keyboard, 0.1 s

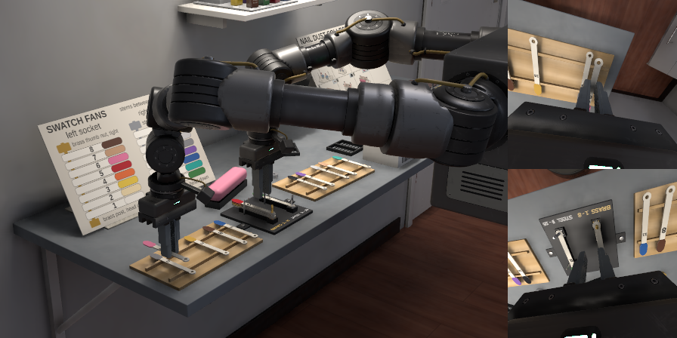R 19 673 1543, 0 100 1, -63 1 -78, 21. L -164 682 1277, 0 100 1, -62 0 -78, 9. Base. Camera 743, 0 37 93, 100 0 0

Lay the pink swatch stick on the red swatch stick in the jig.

R> d14 w17 L> d12 r1 w18 x9
